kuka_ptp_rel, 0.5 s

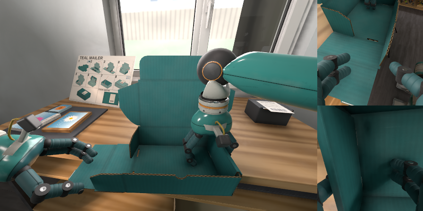R joints 63 29 -55 89 56 -100 -33, 458 -85 803, 1 -9 -100, -10 99 -9, 64, tips 0 -41 145, 12 39 146, -12 40 146. L joints 3 58 -13 116 96 -50 33, 358 204 829, 28 -77 -57, -94 -35 1, 60, tips 0 39 145, 12 -38 147, -12 -38 147. Torso joints 477. Base. Head 8 24. Camera 198 13 1065, 91 13 -40, 14 -99 0

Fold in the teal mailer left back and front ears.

R: PTP_REL {A1 -0.01, A2 0.02, A3 0.01, A4 0.05, A5 0.00, A6 -0.01, A7 0.01}
R: GRIP(70.7)
R: SET_index({index_x 0.0, index_y 1.7, index_z 0.2})
L: PTP_REL {A1 21.88, A2 -3.53, A3 -11.72, A4 -10.04, A5 -3.64, A6 -11.91, A7 18.34}
L: GRIP(59.8)
